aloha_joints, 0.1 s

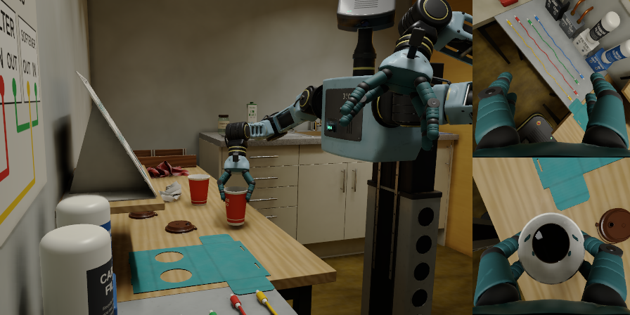R joints 15 68 -31 131 73 -71 68, 375 -190 99, 14 37 -92, 94 -35 0, 62, tips 19 -39 131, 19 39 131, -19 36 131, -19 -36 131. L joints 88 121 -55 135 -91 87 -21, 334 478 374, 52 29 -80, 74 -63 25, 112, tips 19 66 131, 19 -66 131, -19 -66 131, -19 66 131. Torso joints 675. Base. Camera 751 1012 415, -30 -94 -15, -95 30 1
[1.544, 2.109, -0.952, 2.360, -1.583, 1.522, -0.363, 1.00, 0.019, 0.066, 0.131, 0.019, -0.066, 0.131, -0.019, -0.066, 0.131, -0.019, 0.066, 0.131, 0.264, 1.184, -0.545, 2.285, 1.266, -1.247, 1.190, 0.55, 0.019, -0.039, 0.131, 0.019, 0.039, 0.131, -0.019, 0.036, 0.131, -0.019, -0.036, 0.131, 0.675, 0.000, 0.000, 0.000]

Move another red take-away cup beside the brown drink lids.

[1.544, 2.109, -0.952, 2.361, -1.583, 1.522, -0.363, 1.00, 0.019, 0.066, 0.131, 0.019, -0.066, 0.131, -0.019, -0.066, 0.131, -0.019, 0.066, 0.131, 0.313, 1.237, -0.458, 2.288, 1.351, -1.293, 1.302, 0.42, 0.019, -0.034, 0.130, 0.019, 0.032, 0.131, -0.019, 0.029, 0.130, -0.019, -0.032, 0.130, 0.675, 0.000, 0.000, 0.000]
